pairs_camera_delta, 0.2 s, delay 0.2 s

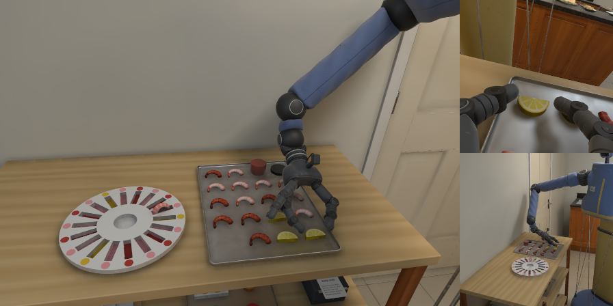R 215 173 768, 13 81 -57, -95 -6 -29, 94, tips 0 -36 175, 15 125 156, -15 36 178. Base. Camera 567, 3 -87 -49

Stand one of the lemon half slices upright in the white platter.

position x=+1 y=+9 z=+1 grip=-1 middle middle_x=+0 middle_y=+0 middle_z=+0
